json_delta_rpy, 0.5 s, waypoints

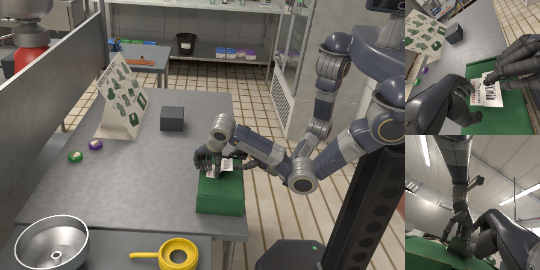R 453 -2 127, 96 8 -28, 29 -16 95, 10, tips 14 28 124, 16 64 125, 6 43 67, -10 41 60, -22 41 54. L 518 22 97, -9 17 -98, -38 90 19, 46, tips 15 -16 124, 21 -77 125, 4 -77 125, -13 -79 121, -28 -80 109. Base. Camera 628 972 840, -6 -85 -53, -100 3 6

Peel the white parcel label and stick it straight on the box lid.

{"right": {"position": {"x": -28.4, "y": -3.1, "z": 2.8}, "rotation": {"roll": 0.0, "pitch": 0.1, "yaw": 0.0}, "grip": 0.18, "thumb": {"thumb_x": 2.9, "thumb_y": -4.9, "thumb_z": 1.0}, "index": {"index_x": -1.1, "index_y": 2.5, "index_z": 1.1}, "middle": {"middle_x": 0.0, "middle_y": 0.1, "middle_z": 6.0}, "ring": {"ring_x": 0.0, "ring_y": 0.1, "ring_z": 3.8}, "little": {"little_x": 0.3, "little_y": -0.6, "little_z": 4.0}}, "left": {"position": {"x": -0.9, "y": 1.4, "z": -4.9}, "rotation": {"roll": 0.7, "pitch": 0.6, "yaw": 0.1}, "grip": 0.52, "thumb": {"thumb_x": -0.2, "thumb_y": 0.9, "thumb_z": 0.1}, "index": {"index_x": 0.0, "index_y": -5.5, "index_z": 1.0}, "middle": {"middle_x": 0.1, "middle_y": -2.3, "middle_z": 1.2}, "ring": {"ring_x": 0.0, "ring_y": 0.2, "ring_z": 0.0}, "little": {"little_x": 0.0, "little_y": 0.4, "little_z": 0.0}}, "base": {"forward": 0.0, "left": 0.1, "turn_left": 0.0}}
